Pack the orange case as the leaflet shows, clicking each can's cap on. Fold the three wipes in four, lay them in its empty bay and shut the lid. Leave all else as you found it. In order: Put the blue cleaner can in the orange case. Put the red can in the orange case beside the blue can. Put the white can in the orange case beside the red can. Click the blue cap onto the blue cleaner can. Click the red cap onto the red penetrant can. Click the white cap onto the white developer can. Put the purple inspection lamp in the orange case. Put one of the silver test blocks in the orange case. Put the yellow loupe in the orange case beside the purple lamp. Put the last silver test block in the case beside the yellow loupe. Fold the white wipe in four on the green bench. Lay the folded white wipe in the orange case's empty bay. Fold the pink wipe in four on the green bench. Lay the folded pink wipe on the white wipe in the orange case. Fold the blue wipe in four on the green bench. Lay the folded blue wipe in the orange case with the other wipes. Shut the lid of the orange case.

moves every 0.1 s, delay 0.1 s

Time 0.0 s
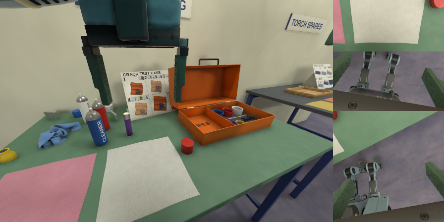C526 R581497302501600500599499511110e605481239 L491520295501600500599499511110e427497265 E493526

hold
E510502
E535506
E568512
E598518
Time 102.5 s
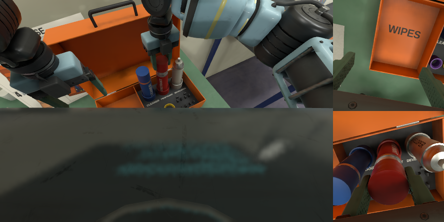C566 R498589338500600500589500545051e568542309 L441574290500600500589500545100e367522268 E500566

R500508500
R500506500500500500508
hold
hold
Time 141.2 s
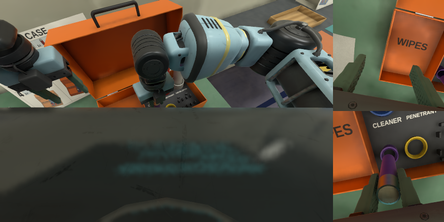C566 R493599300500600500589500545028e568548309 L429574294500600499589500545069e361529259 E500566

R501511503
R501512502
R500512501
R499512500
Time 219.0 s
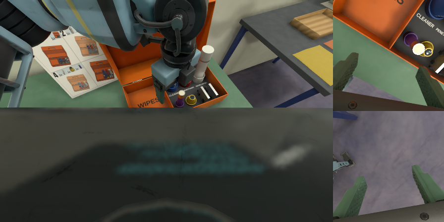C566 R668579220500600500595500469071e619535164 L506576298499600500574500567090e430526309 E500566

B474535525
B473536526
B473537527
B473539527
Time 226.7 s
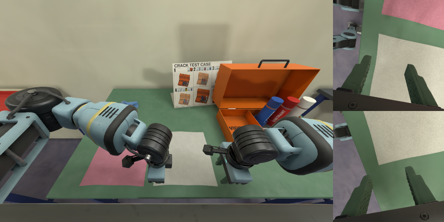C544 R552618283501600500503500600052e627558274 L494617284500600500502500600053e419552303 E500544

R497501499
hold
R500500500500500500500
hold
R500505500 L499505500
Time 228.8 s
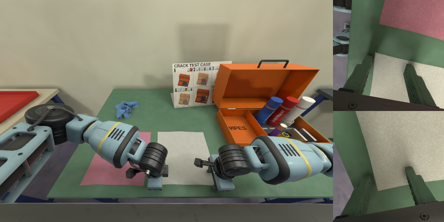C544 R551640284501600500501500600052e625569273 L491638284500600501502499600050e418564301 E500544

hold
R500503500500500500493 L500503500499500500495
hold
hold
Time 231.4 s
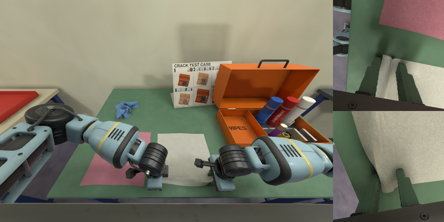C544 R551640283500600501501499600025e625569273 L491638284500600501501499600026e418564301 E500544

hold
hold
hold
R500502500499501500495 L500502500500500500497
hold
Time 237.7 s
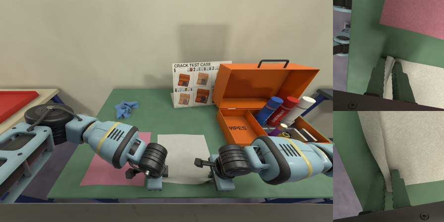C544 R551640283501600501501499600010e625569273 L491638284500600500502500600011e418564301 E500544

hold
hold
R500502499499500501495 L500502500500500500494
hold
R501502500500500500500 L499502500500500500495
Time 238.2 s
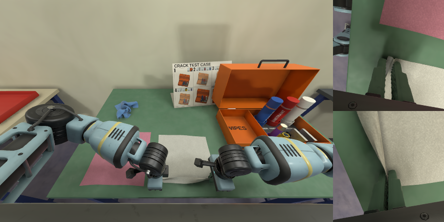C544 R551640283500600500501500600003e625569273 L491638284500600500502500600010e418564301 E500544

L499502500500500500495
L500502500500500500495
hold
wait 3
R501498501498500500500 L500498501498500500500
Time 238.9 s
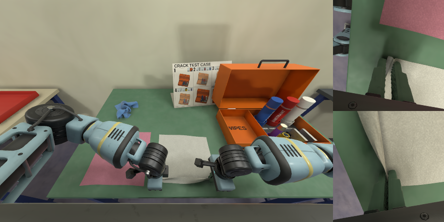C544 R551640283500600501501499600003e625569273 L491638284500600501502499600010e418564301 E500544

R501494503496500500500 L500493503496500500500
R500487506494500500500 L499488507494500500500
R500483508493500500500 L499485509494500501500
R501481510494500500500 L499482511494500501500
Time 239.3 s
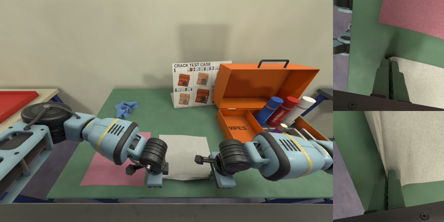C544 R551636285500600494502506600002e624566274 L491634286500600494502506600003e417561301 E500544

R501483511495499499500e497487508 L500482512495500500500
R501484513496499499500 L500484514495500500500
R501485515496500499500 L499485515496500500500e499489501
R501486516496500500500 L500485516496500500500
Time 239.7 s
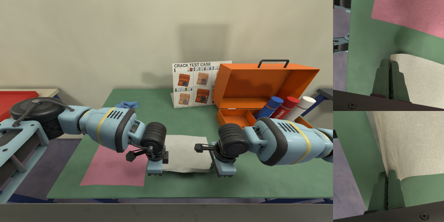C544 R551628290500599487501513599002e623561277 L491627291500599487502513599003e415557302 E500544

R501487516496500500500 L500486516496500500500
R500488516496500499500 L499488517496500501500
R500489517496500499500 L499489518496500501500
R501491519496500500500 L500491518496500500500
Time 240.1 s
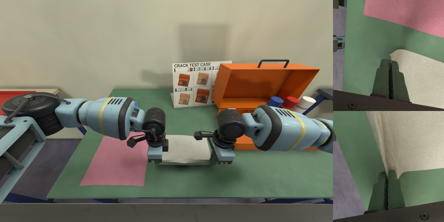C544 R551622297500598481501519598002e621559280 L491620298500598481502519598003e415554302 E500544

R501492519496500500500 L500493518496500500500
R500494515497500500500 L500494515497500500500
R500496511498500499500 L500496511498500500500
L500498506
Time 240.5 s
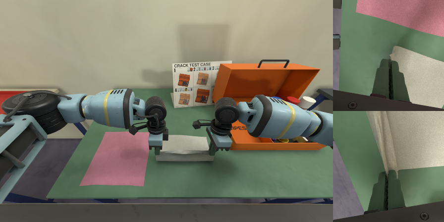C544 R551619304499597476501524597002e618558283 L492617305500597476502524597003e417554302 E500544

R500499501
R501500500
hold
hold
hold
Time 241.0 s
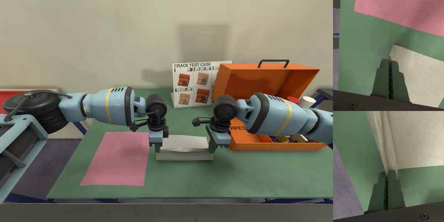C544 R551619306500597476501524597002e618558283 L492617306500597475502525597003e417554302 E500544

R501502503499501500500 L500501503499500501500
R501504506498501500500 L500502508498501500500
R501506510497502499500 L500504513498502500500
R501507512497503499500 L501505517498502500500
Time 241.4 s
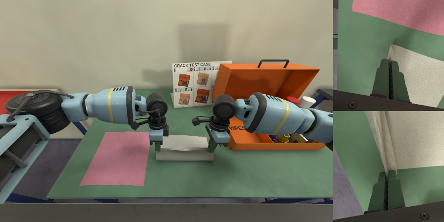C544 R552620308500596473503527596002e616559284 L492618309500596473503527596003e418554303 E500544

R502507513497503499500 L501505518497503500500
R502508514496502499500 L501505518497503500500
R501509514496501499500 L501507517497502500500
R501510513497501500500 L501509516497501500500
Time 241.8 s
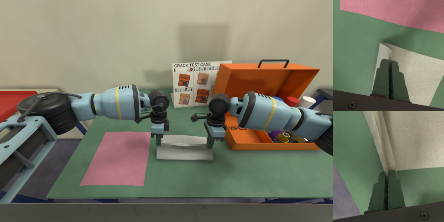C544 R553624314500595468507532594002e613561287 L492620317499595469507531595003e423557303 E500544

R501510512497501500500 L501511515497500500500
R501510512497501500500 L501511514497500500500
R500511511497501499500e489502507 L500512514496501500500
R500511510496500499500 L500513513496501500500
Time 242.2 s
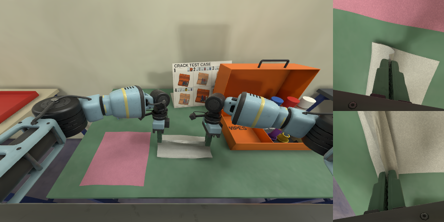C544 R553628319499593463508537593002e608563289 L493625323499593464508536593003e429560304 E500544

R501512510496500500500 L500514512497500500500
R501513509496501500500 L501514512497500499500
R500513508496501499500 L501515510495501499500
R500514507495501499500 L500515509495501500500
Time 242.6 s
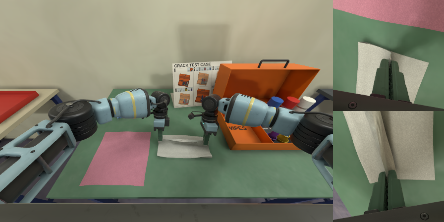C544 R553634323499590457509543590002e603565292 L493631328500591458509542590003e436565303 E500544

R500512505496500500500 L500513507496501500500
R500508503497500500500 L500509504497501500500
R500504501 L500504502
hold
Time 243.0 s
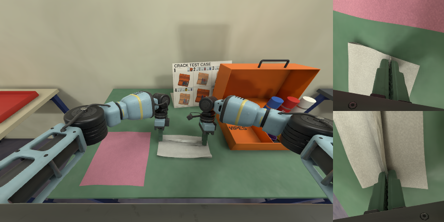C544 R553637324499588453510547588002e600568293 L493635330499588453510547588003e441567302 E500544

R500500500 L500501500500500500500
hold
hold
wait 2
R500497497501500500500 L500497497501500501500
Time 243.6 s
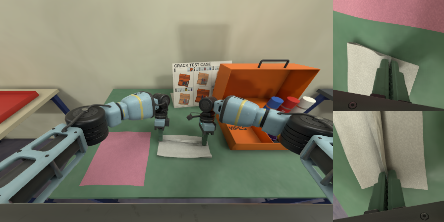C544 R553637324499588453510547588002e599568293 L493635330499588453510547588003e442568302 E500544

R500493493503500500500 L500493493503499501500
R500489489505499500500 L499489488505499500500
R500487485506499500500 L499486484506499500500
R500486484506499500500 L499485483506499500500
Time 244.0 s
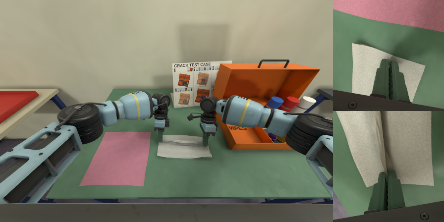C544 R553634321500591458509542590002e605565290 L493632327499591458509542590003e433564303 E500544

R500486485506499501500 L499485483506499500500
R500486485507499501500e517489492 L500485483506499500500
R499486484507499500500e515489492 L500485482506499500500e484486500
R499487482505499500500e513492492 L499487481505499500500
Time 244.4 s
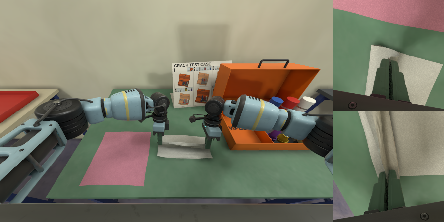C544 R553628314500595468507532594002e613561286 L493625319499594467507533594003e424559303 E500544

R499488482504500500500 L498487481504500500500
R500492480503500500500 L498490479503500500500
R500490482503500500500 L499489481503500500500
R500492485502500500500 L499492484503500500500
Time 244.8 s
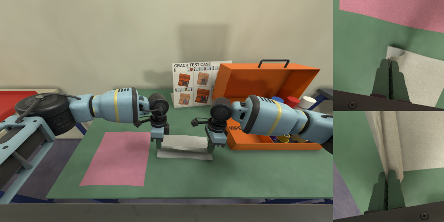C544 R552623306500596474507526596002e618559283 L492620310500596473507527596003e419555303 E500544

R500495489501500500500 L499495488
R500498494 L499497494
R500499498500500500500
hold
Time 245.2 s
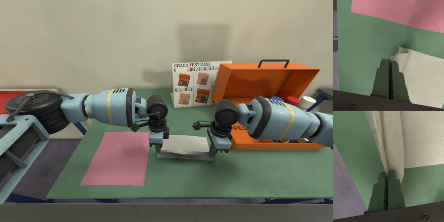C544 R552621302500597475507524597002e619558282 L492618306500597476507524597003e418554302 E500544

R501500500
hold
R501502502 L500502501
R500504505499500500500 L500504504499500500500
R500506508497500500500 L500507508498500501500
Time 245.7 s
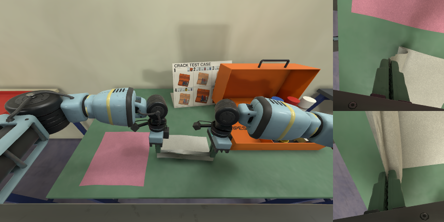C544 R552621302500597475507525597002e619559282 L492618307500597475507525597003e418555303 E500544

R501509512496500500500 L500510512496500501500
R502511514496500500500 L501512514495500500500
R501511514495500499500 L501512515496500500500
R501511513495500499500 L501511515496500500500
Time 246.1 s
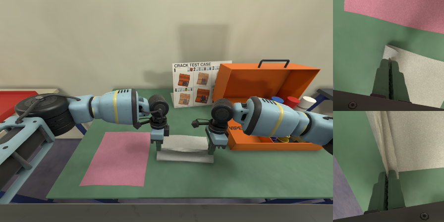C544 R552625307499595470507530595002e615561285 L493623312499595469506531595003e422558303 E500544

R501511514496500500500 L500511514496500500500
R501511514496500500500 L501512514496500500500
R501511514496500500500 L501512514496500500500
R501511514495499500500 L500512515496500500500
